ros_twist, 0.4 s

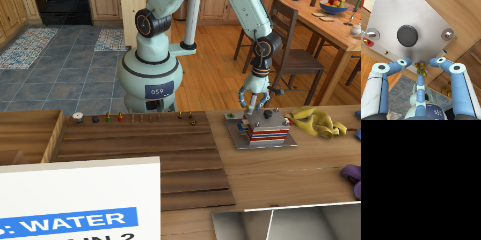R 430 244 118, 0 0 -100, -15 -99 0, 43, tips 0 -31 146, 25 15 146, -24 14 147. Base. Camera 1040 -329 681, -70 32 -63, 38 92 5

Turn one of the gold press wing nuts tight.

twist: {linear: {x: -0.007, y: -0.009, z: 0.009}, angular: {x: 0.00, y: 0.00, z: 0.00}}
gripper: {position: 0.042}
thumb: {thumb_x: 0.000, thumb_y: 0.000, thumb_z: 0.000}
index: {index_x: 0.000, index_y: 0.000, index_z: 0.000}
middle: {middle_x: 0.000, middle_y: 0.000, middle_z: 0.000}
cmd_vel: {linear: {x: 0.000, y: 0.000}, angular: {z: 0.000}}
